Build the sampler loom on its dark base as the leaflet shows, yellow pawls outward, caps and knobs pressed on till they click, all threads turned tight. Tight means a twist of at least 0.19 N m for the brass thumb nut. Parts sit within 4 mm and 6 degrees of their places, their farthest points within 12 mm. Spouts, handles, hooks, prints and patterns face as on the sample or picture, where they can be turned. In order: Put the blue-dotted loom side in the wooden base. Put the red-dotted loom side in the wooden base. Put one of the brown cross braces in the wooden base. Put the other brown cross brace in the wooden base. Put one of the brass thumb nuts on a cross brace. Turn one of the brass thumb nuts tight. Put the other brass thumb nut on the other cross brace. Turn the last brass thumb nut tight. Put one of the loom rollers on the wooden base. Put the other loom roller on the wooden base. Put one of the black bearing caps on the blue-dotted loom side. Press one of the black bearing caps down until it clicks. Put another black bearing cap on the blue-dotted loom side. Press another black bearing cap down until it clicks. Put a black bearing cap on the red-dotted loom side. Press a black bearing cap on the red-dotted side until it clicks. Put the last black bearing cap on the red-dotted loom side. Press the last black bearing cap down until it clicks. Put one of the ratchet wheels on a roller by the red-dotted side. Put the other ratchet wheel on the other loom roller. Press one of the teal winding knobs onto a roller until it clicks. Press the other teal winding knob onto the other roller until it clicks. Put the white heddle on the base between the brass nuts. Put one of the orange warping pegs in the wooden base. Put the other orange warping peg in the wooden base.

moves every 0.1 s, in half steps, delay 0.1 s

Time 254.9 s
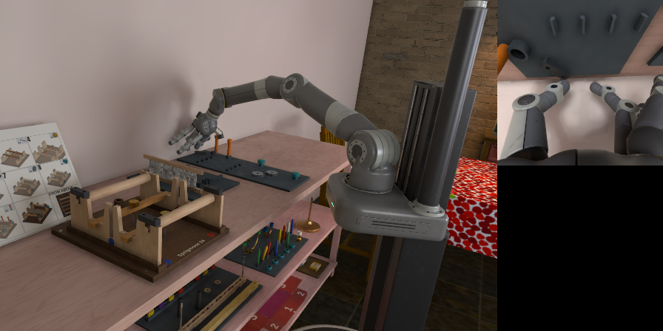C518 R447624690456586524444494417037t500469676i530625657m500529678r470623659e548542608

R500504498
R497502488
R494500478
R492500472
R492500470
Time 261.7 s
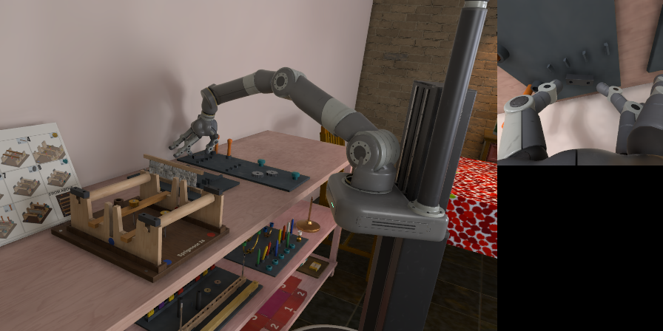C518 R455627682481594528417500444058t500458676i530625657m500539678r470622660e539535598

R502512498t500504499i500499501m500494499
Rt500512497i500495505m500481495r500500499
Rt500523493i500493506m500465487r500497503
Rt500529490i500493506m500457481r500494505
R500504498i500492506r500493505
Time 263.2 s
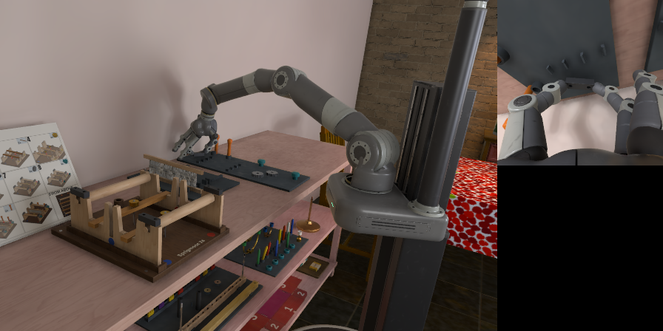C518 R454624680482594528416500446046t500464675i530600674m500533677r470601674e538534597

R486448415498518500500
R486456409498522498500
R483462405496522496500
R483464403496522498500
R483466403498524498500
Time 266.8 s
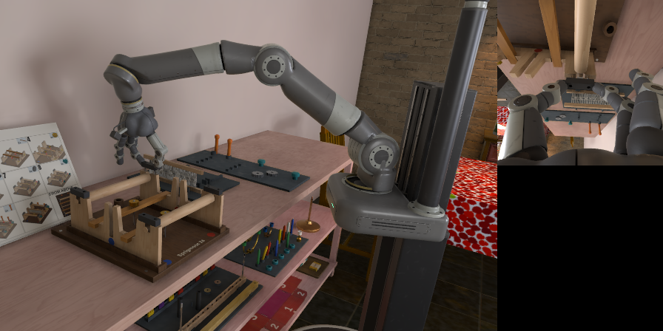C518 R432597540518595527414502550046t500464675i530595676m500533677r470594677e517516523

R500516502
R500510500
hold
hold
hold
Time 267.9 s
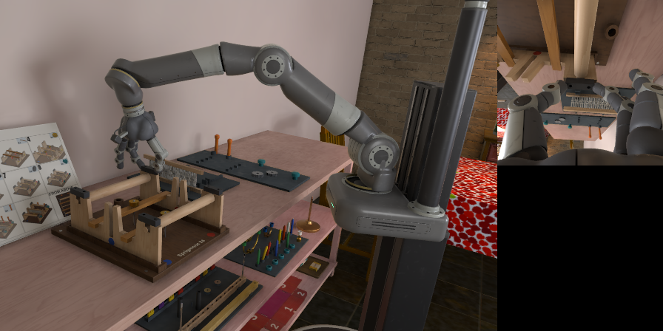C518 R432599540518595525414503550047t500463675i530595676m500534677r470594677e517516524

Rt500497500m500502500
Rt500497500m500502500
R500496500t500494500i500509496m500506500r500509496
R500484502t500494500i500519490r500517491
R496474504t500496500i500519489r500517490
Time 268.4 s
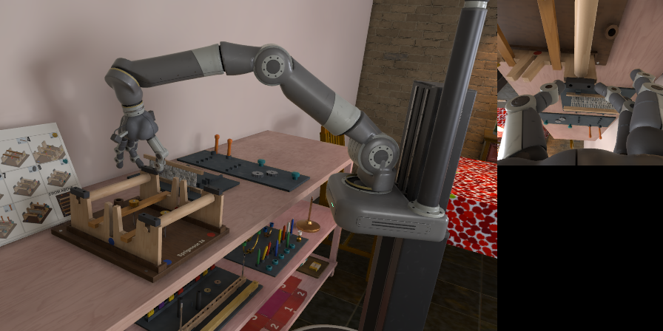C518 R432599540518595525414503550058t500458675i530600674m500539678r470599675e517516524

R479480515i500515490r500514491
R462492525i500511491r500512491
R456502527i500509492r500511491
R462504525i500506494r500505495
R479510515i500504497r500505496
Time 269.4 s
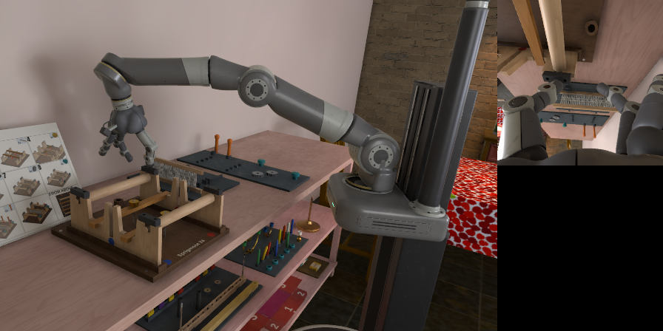C518 R422597546518595524414504550062t500457675i530624657m500542678r470623658e508532527

R496542502
Rt500497503
Ri500500499
Rt500495504
R492536503t500501503m500496501
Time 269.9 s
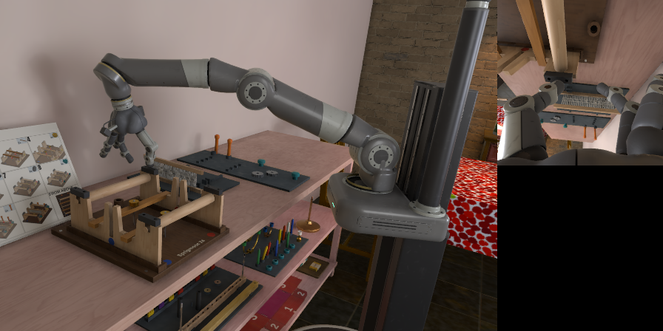C518 R423597546520595522414506550060t500459674i530623659m500542678r470625657e507534528

R496520502t500510502m500489501
R498500504506502506500t500510501m500488500
R503472516507514512500t500500501m500498499
R508446532507530518500t500510498i500504497m500488497r500497503
R519444549503546520500t500519494i500501500m500473491r500493506
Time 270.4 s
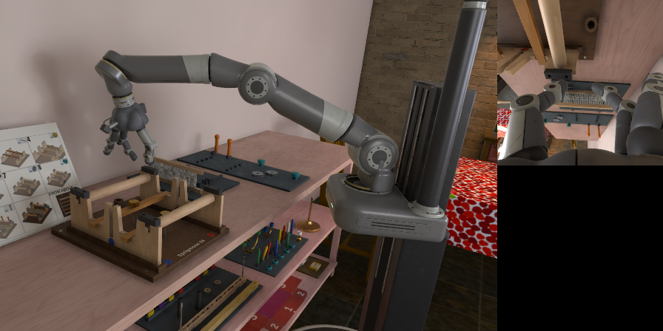C518 R423593548519596523418502557045t500464676i530619662m500532678r470625657e509530528

R523468565501556520500t500529490i500496503m500460484r500493506e541436539
R525488574499560520500t500499501i500503497m500503502r500502498
R527496574497560520500i500505496m500520508r500505495
R529502574497560518500t500487505i500509492
R527510574497560516500i500505496
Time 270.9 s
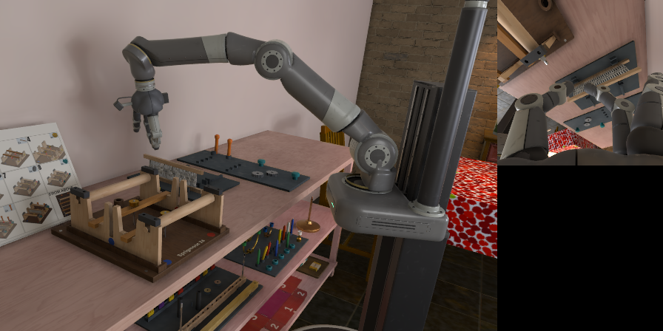C518 R430587567511598515461490591024t500474674i530621660m500521676r470623658e519513537

R527518574495560514500i500502498
R527522570495562512500r500501500
R525526570495562512500i500501499
R525534566495560510500i500503497
R522544557493556511500
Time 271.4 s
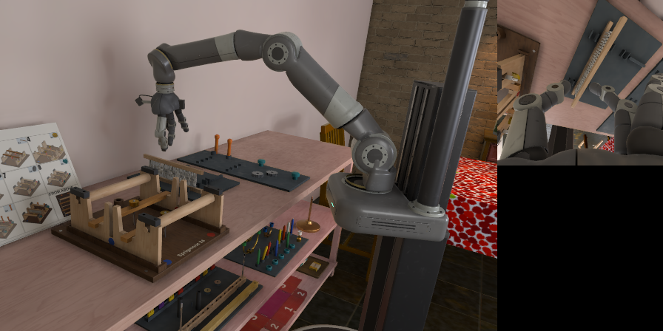C518 R438593587504600506520494598033t500471676i530622659m500527678r470626656e525508546

R517550545493550509500
R512544527496534504500
R505534510498516502500
R500518502500506502500
hold
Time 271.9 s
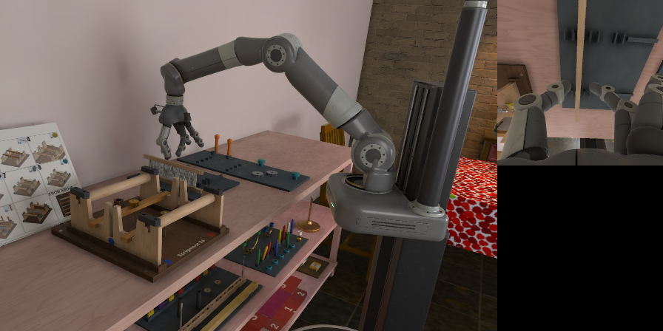C518 R441604595500600500552500586034t500471676i530622659m500527678r470625657e525509551

Ri500504496
hold
hold
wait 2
R498516498t500505500i500502498m500495500
R498532496
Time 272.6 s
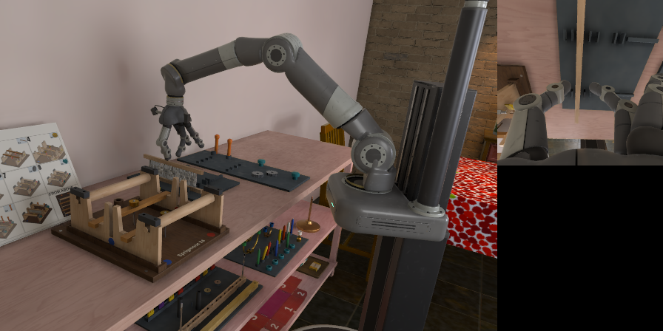C518 R441605595500600500552500586033t500471676i530622659m500527678r470625657e525509551

R498538498
R500530500500498500500t500505500i500503497m500495500
R502518500t500505500m500495500
R500506500t500505500
Rt500505500m500495500
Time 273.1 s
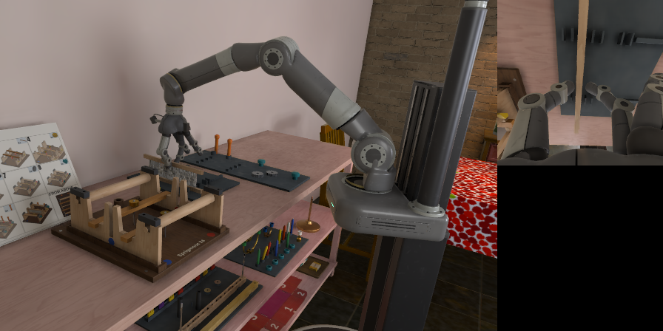C518 R441613595500600500551500586018t500478676i530621661m500519678r470625657e523511552

Rt500505500m500495500
Rt500505500m500495500
Rt500505500m500495500
Rt500504498m500493497
Rt500514494i500501499m500477489r500496503
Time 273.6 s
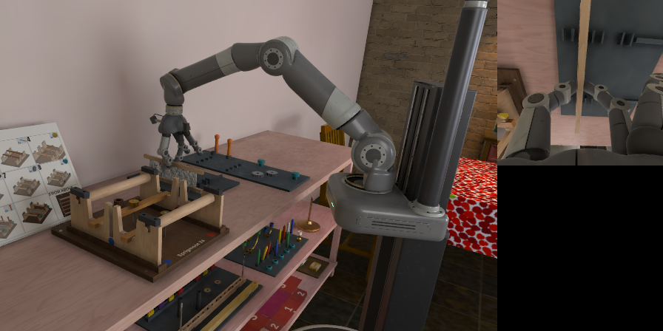C518 R440612595500600500551500586008t500483676i530620661m500515679r470625657e523511552

Rt500523487i500497502m500463478r500493506
Rt500526486i500494505m500460475r500493506
Rt500527486i500494505m500460475r500492506
Rt500526487i500496503r500492506
R500496500i500496503r500492506
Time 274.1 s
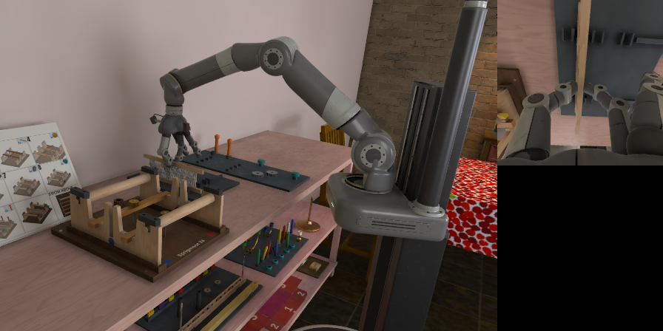C518 R440613595500600500551500586004t500485675i530612667m500513677r470615665e523511552

R500482500r500492505
R502468500i500497502r500492505
R505454508
R511450517r500494503
R525460540500502500500
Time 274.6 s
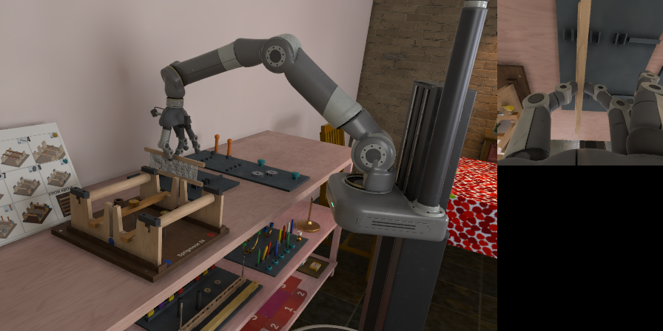C518 R441605596500600500551500586004t500485675i530608670m500513677r470605672e525509551

R536480560r500495502
R536506558r500495502
R527526544500502498500i500499500r500495502
R516530523
R507524508i500498501r500497501
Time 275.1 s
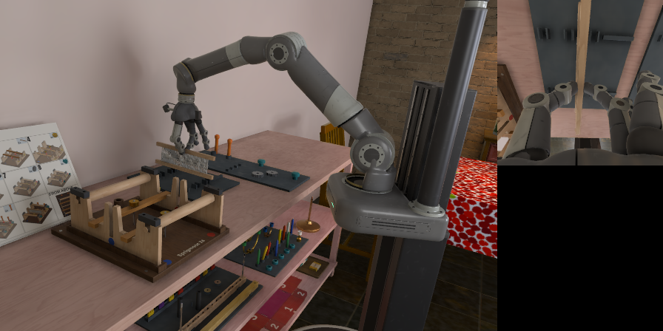C518 R449604609501600500553500585004t500485675i530607671m500513677r470596675e528507556

R502512500i500495503
hold
hold
R500500500
hold
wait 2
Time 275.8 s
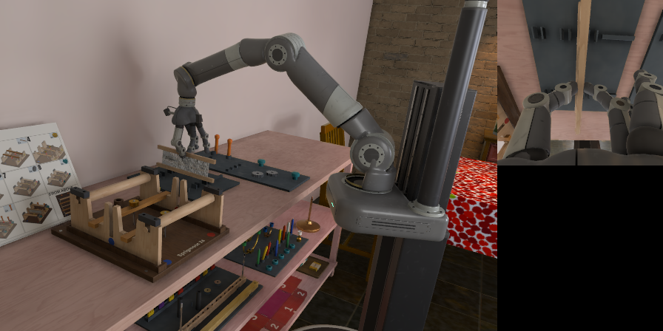C518 R450607609501600500553499585004t500485675i530602674m500513677r470594676e528508557

R500506498
R498514496502500500500
R498518496504500500500
R498516498
R500512500
R500508500
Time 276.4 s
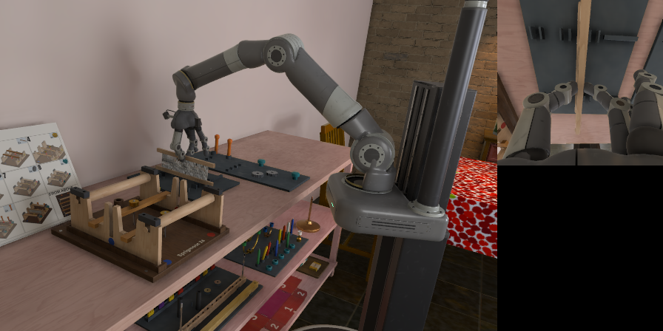C518 R449611608501600502552498585004t500485675i530602674m500513677r470594676e527509556

R500508500
R500508500
hold
hold
hold
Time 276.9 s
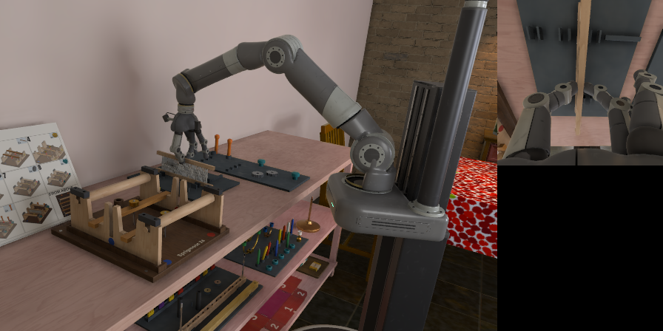C518 R449613609501600502553498585004t500485675i530602674m500513677r470594676e526510556

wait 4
Rt500513494m500478489
Rt500499500m500499500
Rt500498500m500501500
Rt500498500m500502500
R500500500t500497500m500503500
Rt500494500i500506496m500506500r500509496
Rt500494500i500513491r500516491
Rt500496501i500514490r500517491
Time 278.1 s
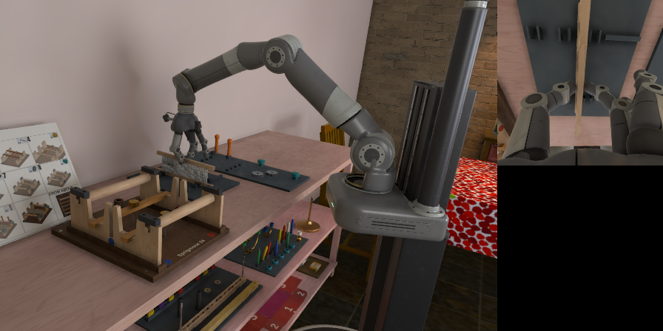C518 R449613609501600502553498585014t500481675i530603673m500518678r470596675e526510556

Ri500515489r500516490
Ri500511491r500513491
Rt500499500i500508494r500511491
Rr500508494
Rr500505496
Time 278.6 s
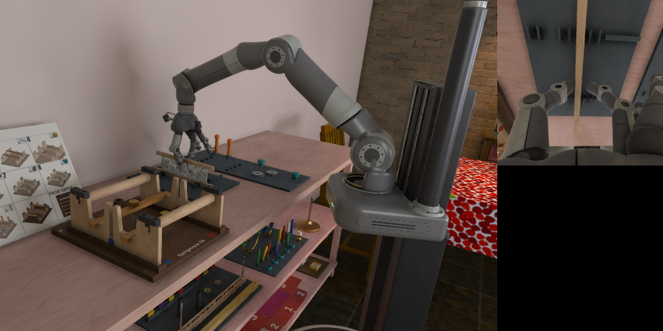C518 R449613609501600502553498585022t500476676i530623659m500521678r470620661e526510556

hold
hold
hold
R500490500i500500499
R500476500
R504466502i500502498
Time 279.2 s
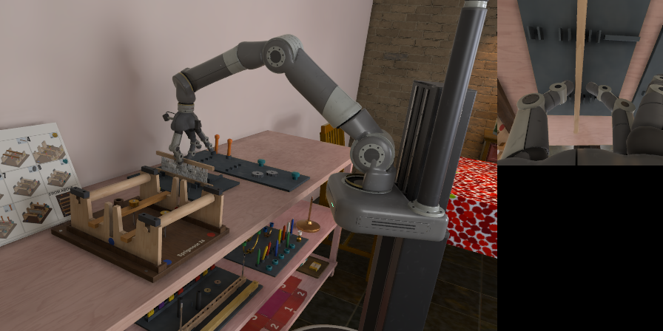C518 R449611609501600502553498585022t500476676i530623659m500521678r470624657e527509556

R510460503i500503497
R514464505i500503497
R512472505i500505496
R506484504i500503497
R502494502
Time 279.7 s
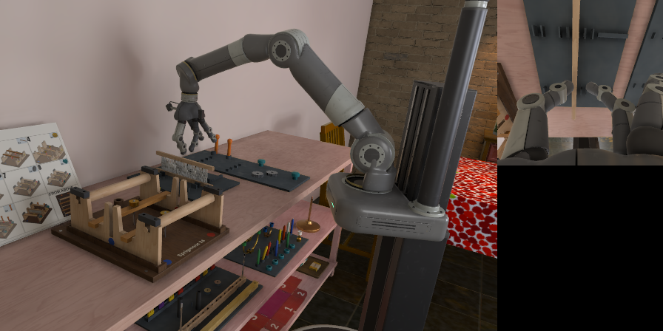C518 R452602610501600502553498585022t500476676i530621660m500521678r470625657e530505555

Ri500504496
hold
Ri500505496
Rt500497502m500504502
Rt500481506m500520505
Rt500461507m500544506
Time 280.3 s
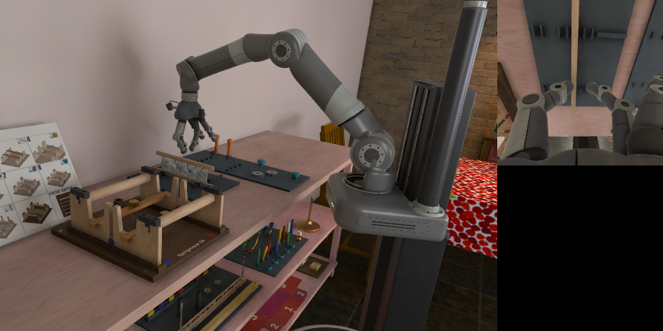C518 R452602610501600502553498585023t500475676i530623658m500522678r470625657e530505555

Rt500444501m500558500
Rt500450496m500549495
Rm500528493
Rt500481494
Rt500490496
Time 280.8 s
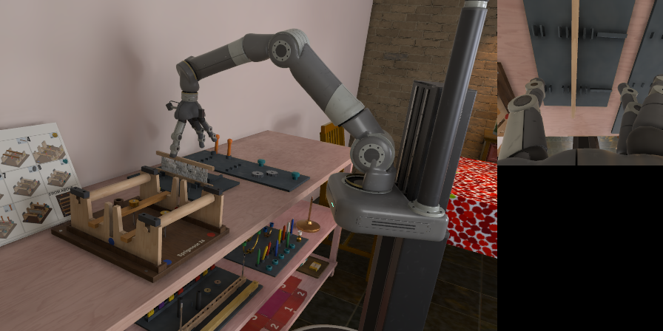C518 R452602610501600502553498585148t500416679i530625657m500587680r470625657e530505555

Rt500495497
R502496502500498500500t500507499m500492500
R506490502502496500500t500511499m500488500
R512484505502492500500t500511500m500489500
R523480508502488498500t500509499m500489499
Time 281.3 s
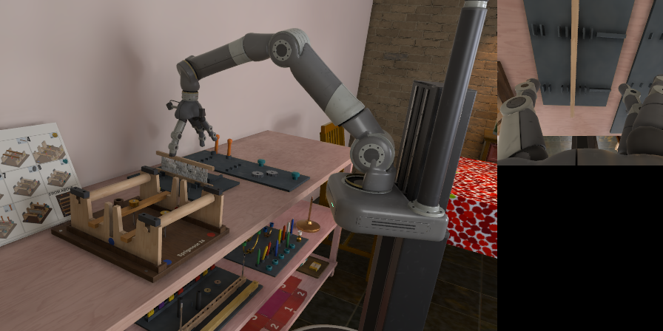C518 R452601610501600503551497586144t500415677i530625657m500582679r470625657e531504555

R535482514502484498500t500508500m500489500
R545488519502478498500t500507500m500489500
R552494522502476496500t500506500m500488500
R554500522502474496500t500507500m500488500e533476510
R554504520502472496500t500507500m500488500e535478510
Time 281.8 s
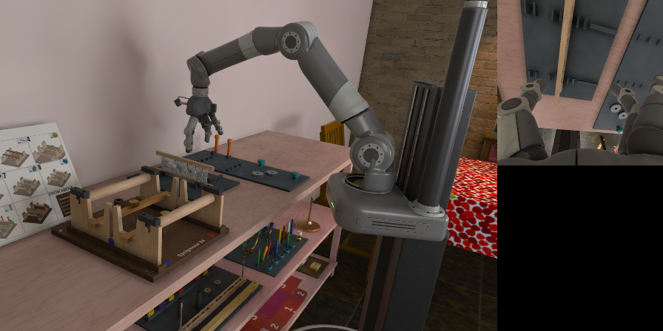C518 R463597614502600505535495593115t500427676i530625657m500565678r470625657e538498555

R556504522504472496500t500508499m500488500
R554508522504472496500t500509499m500488498
R554510522502472494500t500509500m500488493
R554510522502474494500t500509500m500488487
R554510522502474494500t500510500m500494492
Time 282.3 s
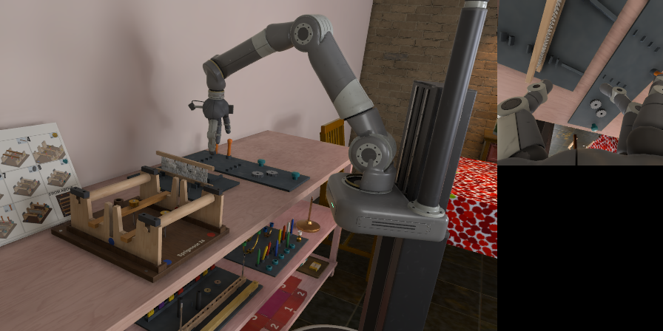C518 R478599621504600508508491599084t500438676i530625657m500545676r470625657e546493557

R554512522502472494500t500510500m500496493
R554514522502472494500t500510498m500497494
R554514522504474496500t500512490
R554514520502474496500t500512486
R552514520502472494500t500511491m500497499
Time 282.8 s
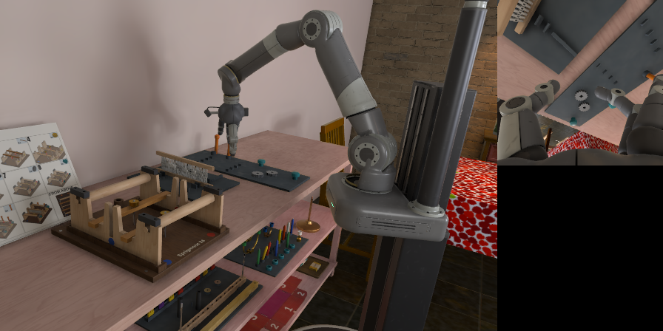C518 R493603627506599512481490598059t500453673i530625657m500535662r470625657e553489558

R550516523501472492500t500509500i500497503m500489497r500495504
R552518522501474492500t500499500i500500499m500501501r500500499
R554518522502474494500t500500496i500500499m500502501r500501499
R554518520502474494500t500498494m500506502
R552520520502474494500m500503500
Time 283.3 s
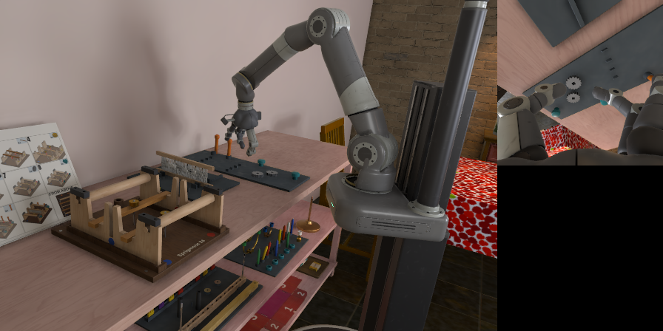C518 R508607633509598515455490589046t500463664i530623658m500533661r470623658e558487560

R550522521501472492500i500501500
R550522521501472492500i500500501
R550524521501474492500i500500501
R550526521501474492500
R547528519499474492500
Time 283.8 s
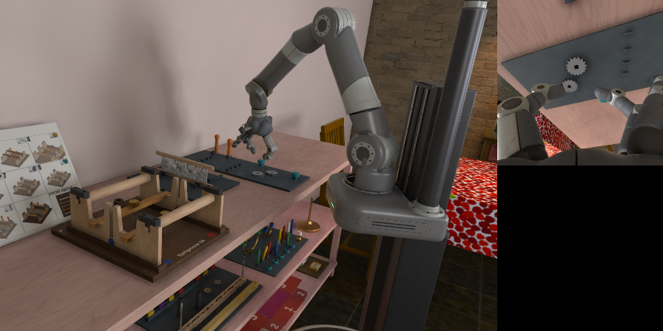C518 R522613639511598519432493573050t500462660i530625657m500536662r470625657e562487563

R543530519499476492500i500501499
R541532515502478494500
R533532514502482496500
R525528508500486496500
R514526505500490496500
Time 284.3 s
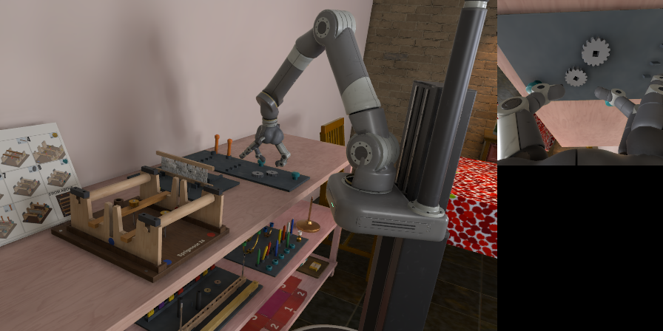C518 R534622644512597521417498556050t500462660i530623658m500536662r470625657e564488568

R508524503500494498500
R502516502
R500508500
hold
hold
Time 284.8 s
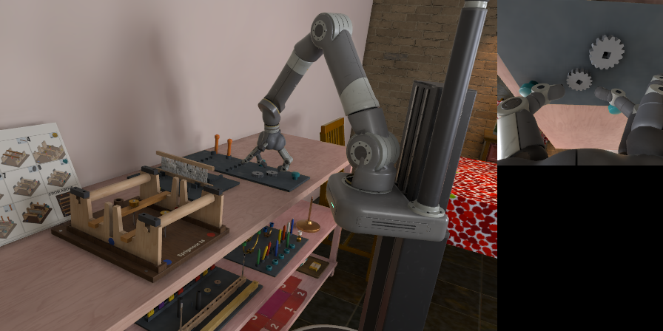C518 R536628645513597522414500551050t500462660i530623658m500536662r470625657e562490570

hold
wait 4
R502514500502498498500
R502528500
R500532500
R500524500
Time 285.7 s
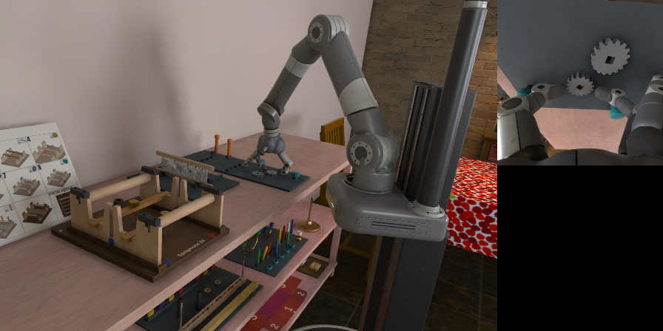C518 R536632645514596523414500551050t500462660i530623658m500536662r470625657e560491571

R500514500
Ri500502498
hold
Rm500500501
Rt500504499i500500499m500495499
Rt500505499
hold
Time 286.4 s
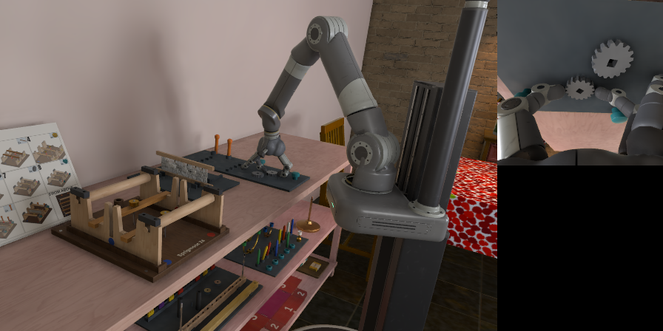C518 R536633645513597523414499551050t500462659i530624657m500536661r470625657e560492573

Rm500494500
Rt500502500i500500501m500493497r500498502
Rt500506499i500497503m500487495r500493506
Rt500510497i500492506m500483492r500493506
Ri500493506r500492506
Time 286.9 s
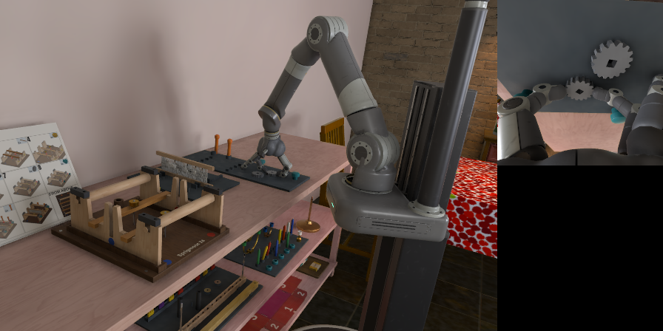C518 R536634645512597523414498551042t500465658i530624657m500530660r470622659e560492573

Rt500512496i500493506m500482494r500492506
Ri500493506r500492506
Rr500492505
R500502498498500496500i500492506r500492505
R500484498496500498500r500492505
